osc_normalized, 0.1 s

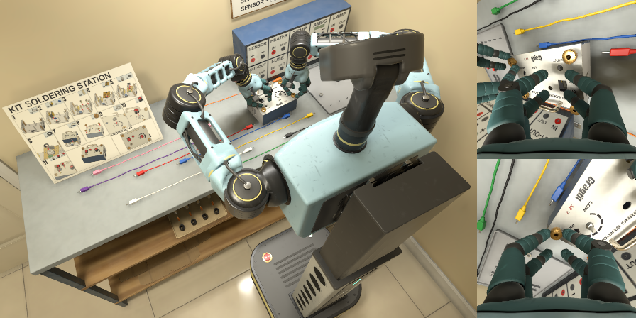R 498 -180 89, 6 -6 -100, 79 62 1, 15, tips 18 -15 131, 19 16 131, -19 15 131, -19 -14 131. L 519 -49 93, -6 -49 -87, 10 86 -50, 23, tips 19 20 131, 19 -20 131, -19 -19 131, -19 20 131. Base. Camera -211 353 963, 51 -20 -84, -43 -90 -5

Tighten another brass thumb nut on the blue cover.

[0.012, 0.021, 0.000, 0.000, 0.000, 0.305, 0.79, 0.000, 0.000, 0.000, 0.000, 0.000, 0.000, 0.000, 0.000, 0.000, 0.000, 0.008, 0.000, 0.000, 0.000, 0.000, 0.000, 0.000, 0.000, 0.26, 0.000, 0.000, 0.000, 0.000, 0.000, 0.000, 0.000, 0.000, 0.000, 0.000, 0.000, 0.000, 0.000, 0.000, 0.000]
